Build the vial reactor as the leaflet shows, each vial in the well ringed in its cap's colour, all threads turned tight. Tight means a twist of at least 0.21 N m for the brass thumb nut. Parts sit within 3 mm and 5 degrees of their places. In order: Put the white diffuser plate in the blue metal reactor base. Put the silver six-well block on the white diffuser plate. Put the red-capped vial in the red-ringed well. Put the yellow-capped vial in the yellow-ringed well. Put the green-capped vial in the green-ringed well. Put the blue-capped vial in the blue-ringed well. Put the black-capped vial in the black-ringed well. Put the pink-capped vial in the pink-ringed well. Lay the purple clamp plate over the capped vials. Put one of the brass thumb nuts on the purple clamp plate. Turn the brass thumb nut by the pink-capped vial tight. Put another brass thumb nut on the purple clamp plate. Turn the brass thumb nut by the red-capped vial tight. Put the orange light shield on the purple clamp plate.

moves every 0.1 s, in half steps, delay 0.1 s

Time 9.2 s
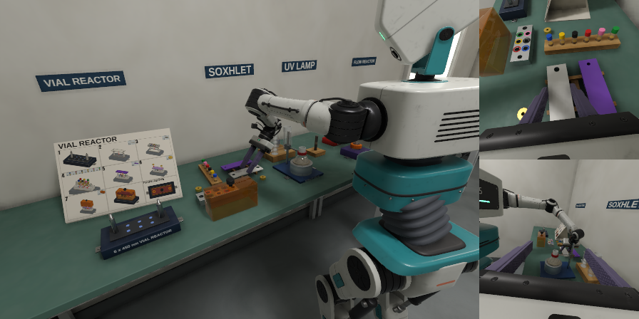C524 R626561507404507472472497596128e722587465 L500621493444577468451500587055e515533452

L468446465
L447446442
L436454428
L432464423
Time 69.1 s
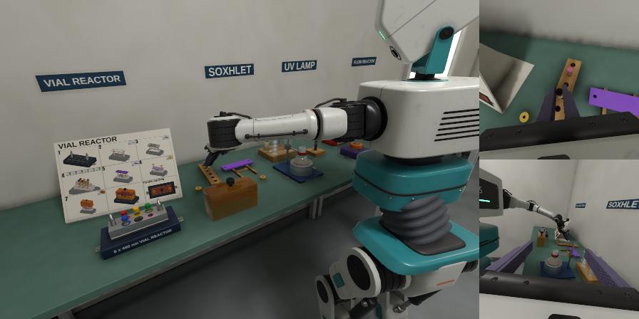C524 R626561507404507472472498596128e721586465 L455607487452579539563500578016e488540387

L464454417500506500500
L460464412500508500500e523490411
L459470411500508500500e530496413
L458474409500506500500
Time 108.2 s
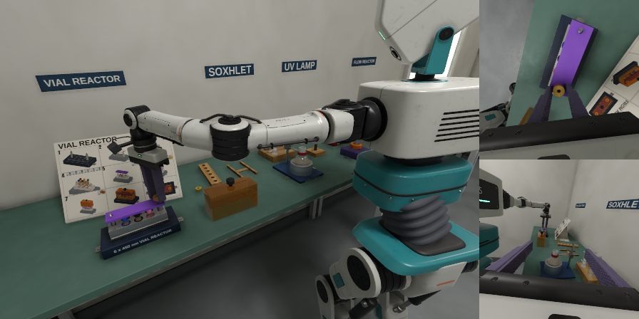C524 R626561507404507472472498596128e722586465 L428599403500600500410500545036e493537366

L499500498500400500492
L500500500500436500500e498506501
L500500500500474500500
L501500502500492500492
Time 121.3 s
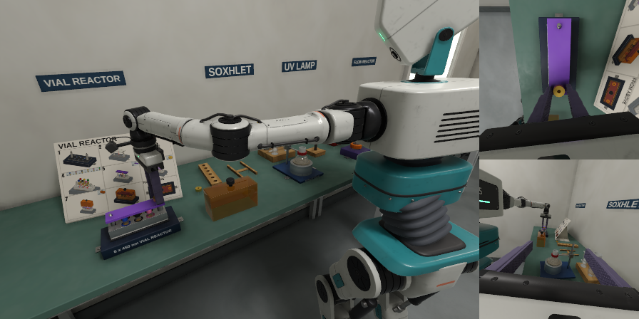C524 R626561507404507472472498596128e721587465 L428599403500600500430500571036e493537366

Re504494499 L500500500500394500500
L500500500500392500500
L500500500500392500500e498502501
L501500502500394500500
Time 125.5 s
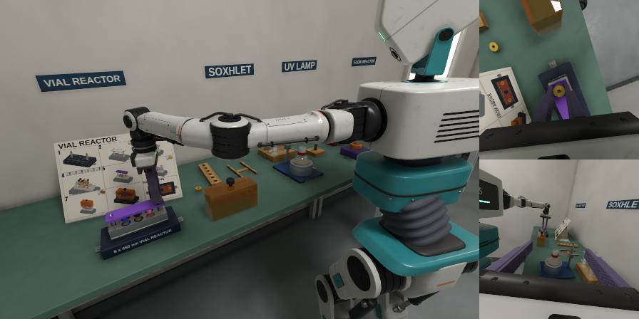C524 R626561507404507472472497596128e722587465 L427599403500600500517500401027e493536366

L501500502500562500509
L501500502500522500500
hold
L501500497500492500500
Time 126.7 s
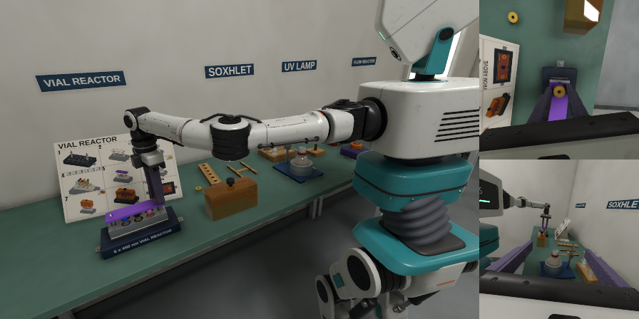C524 R626561507404507472472498596128e721587465 L428599403500600500575500433036e493537366

L500500500500394500500
L500500500500394500500e497504499
L500500500500392500500
L500500500500392500500
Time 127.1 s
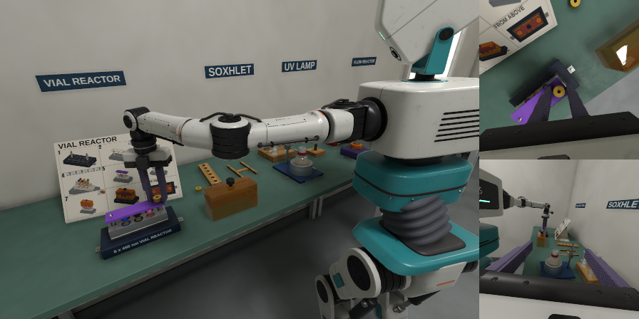C524 R626561507404507472472498596128e721587465 L428599403501600500600499509036e493537366

L498500501500392500500
L500500500500392500500
L500500500500394500500e501504496
L500500500498394501500
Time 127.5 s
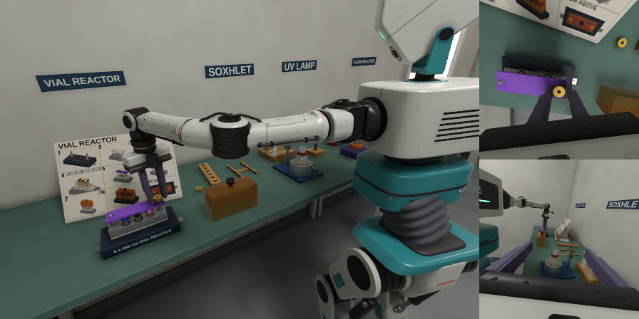C524 R626561507404507472472498596128e721587465 L428600403501600500561499579036e493536366

L500500500498392501500
L500500500500392500500
L500500500500392500500e499504498
L500500500500394500500
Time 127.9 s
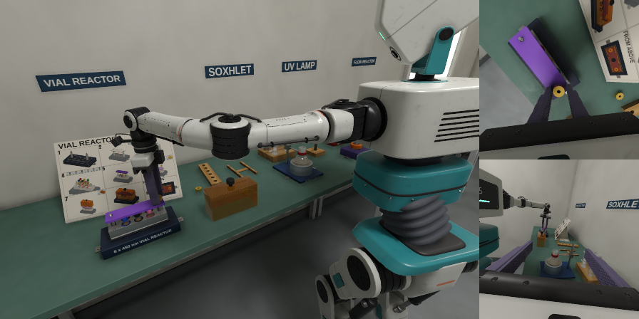C524 R626561507404507472472498596128e721587465 L428600403500600500484500599036e493536366

L500500500500394500500
L500500500500392500500
L500500500500392500500e496504501
L500500500498392501500
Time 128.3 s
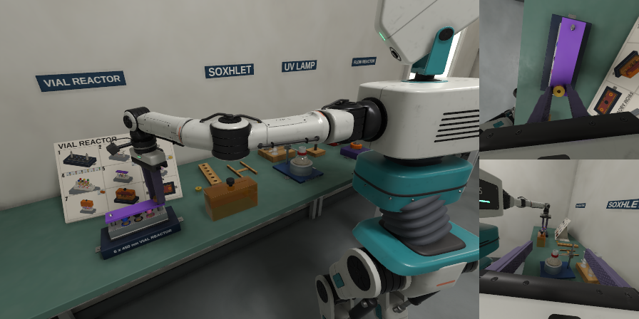C524 R626561507404507472472498596128e721587465 L428600403500600500417500556036e493537366

L500500500500394500500
L500500500500394500500
L500500500499392498500
Re499500498 L501500502500400500492e499506503
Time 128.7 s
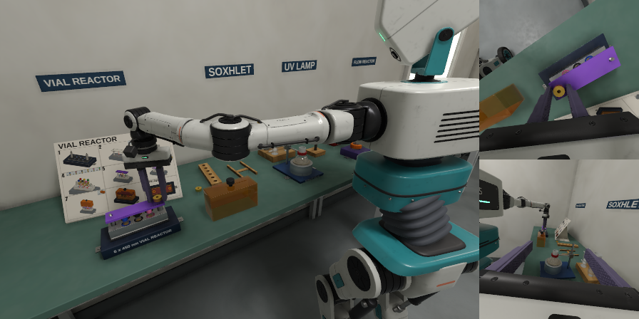C524 R626561507404507472472498596128e721587465 L427599403500600500403500477036e493537366

L500500500500434500500
L500500500500472500500
hold
L500500500500500500492
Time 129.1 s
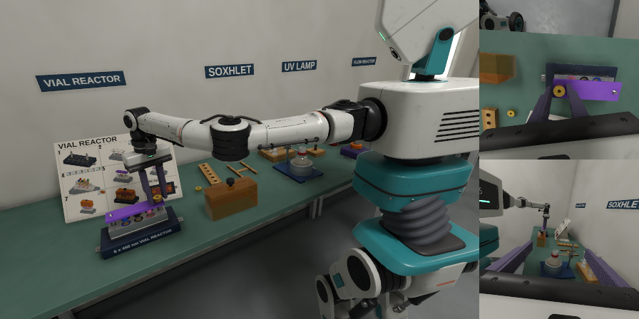C524 R626561507404507472472497596128e721587465 L428600403500600500426500433032e493537366

L500500500500500500492
hold
L500500500500500500492
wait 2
L500500500500546500500
L500500500500592500500
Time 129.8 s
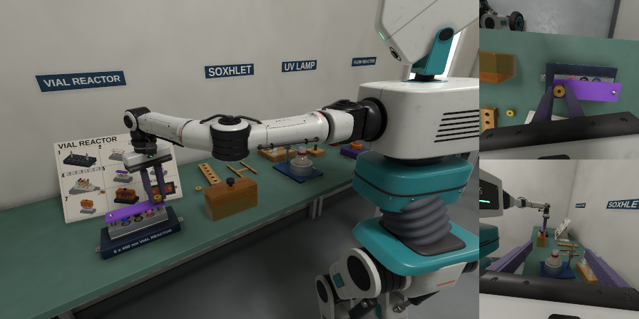C524 R626561507404507472472498596128e721587465 L427600403500600500427500432027e493537366

L500500500500606500500
L500500500500606500500
L500500500500606500500
Re500498500 L500500500500606500500e500506500
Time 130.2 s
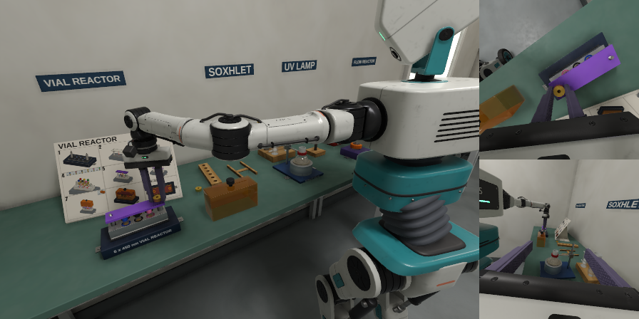C524 R626561507404507472472498596128e721587465 L428600403500600500400500500027e493537366

L500500500500608500500
L500500500499608498500
L500500500499606498500
L500500500500606500500
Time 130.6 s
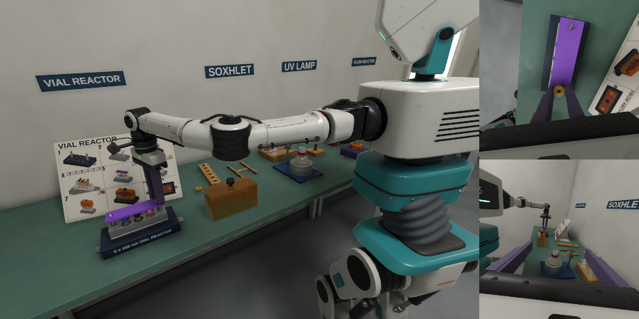C524 R626561507404507472472497596128e721587465 L428600403500600500432500573027e493537366

L498500501500608500500
L498500501500608500500e498504501
L498500501500608500500
L498500501500606500500
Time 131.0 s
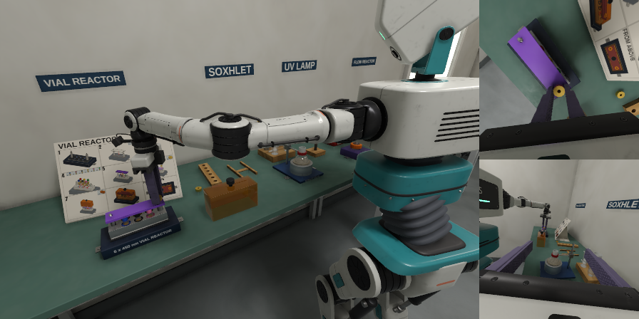C524 R626561507404507472472498596128e721587465 L428600403500600500506500600027e493537366

L499500503502606499500
L499500503502608499500e496504501
L501500502500610500500
L502500499500602500500
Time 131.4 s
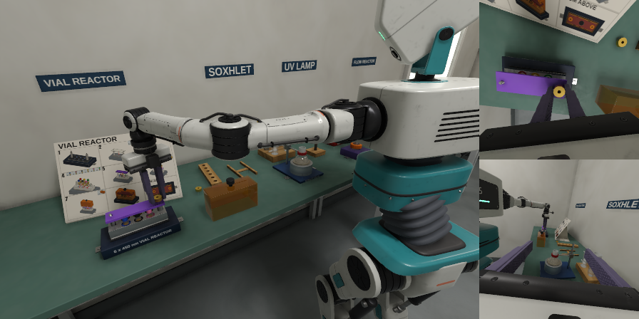C524 R626561507404507472472497596128e721587465 L427600403500600500576500565028e493537366

L502500499500564500500
L500500500500524500500
hold
hold
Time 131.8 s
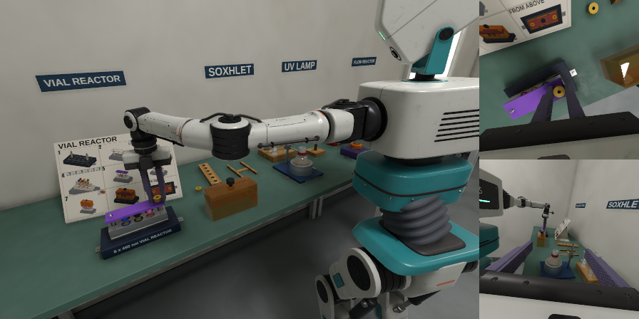C524 R626561507404507472472497596128e721587465 L427600403500600500598500521027e493537366

L500500500500500500510
L500500500500500500508
hold
hold
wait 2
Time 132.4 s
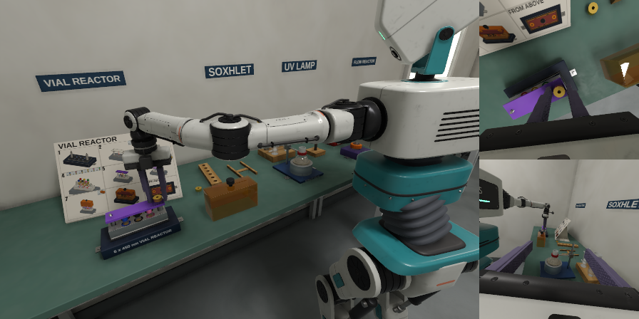C524 R626561507404507472472498596128e721587465 L427600403500600500598500521035e493537366

L500498500
L500484500
L500464500
L500440500
L500424500
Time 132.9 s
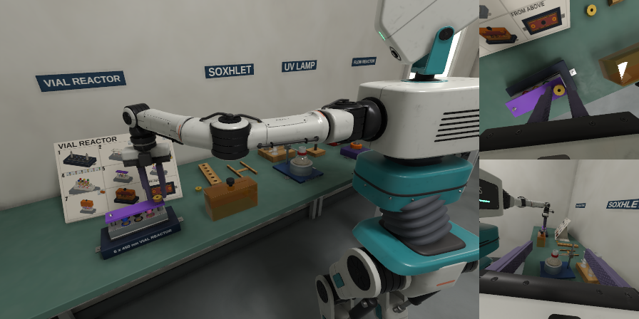C524 R626561507404507472472498596128e721587465 L427596403500600500598500521035e493536366

L500422500
L500428500
L500446500
L500464500
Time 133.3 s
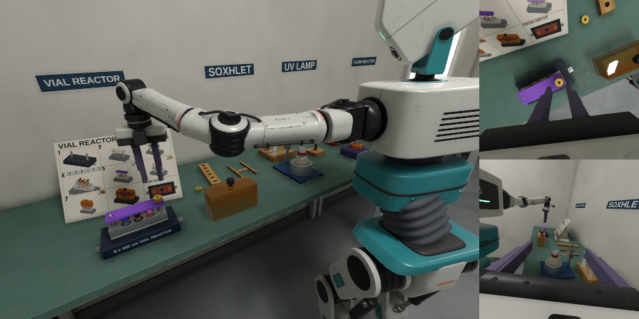C524 R626561507404507472472498596128e721587465 L428579403500600500598500521035e491535371

L500482500
L500494500
hold
hold
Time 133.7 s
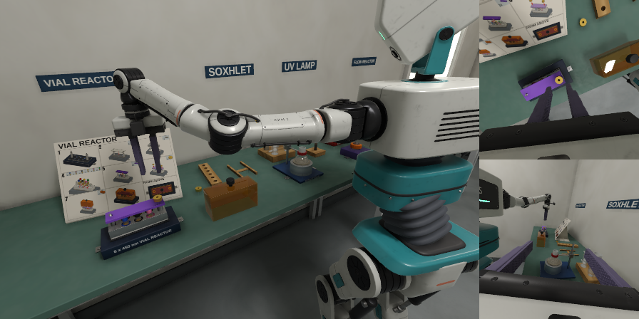C524 R626561507404507472472498596128e721587465 L428574403500600500598500521035e490535373

hold
B499500495
B498500487
B497500478
L501500502 B496500470
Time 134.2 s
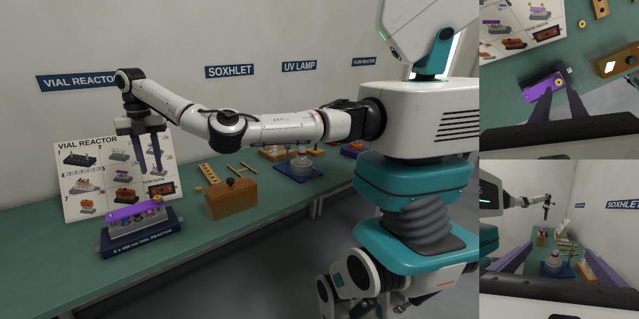C524 R628561507404507474473498596128e723587463 L428574406500600500598500519035e490535375

R502500499 B495500462
R502500499 L501500502500502500500 B494500454
B493501446
L501498502 B492501440
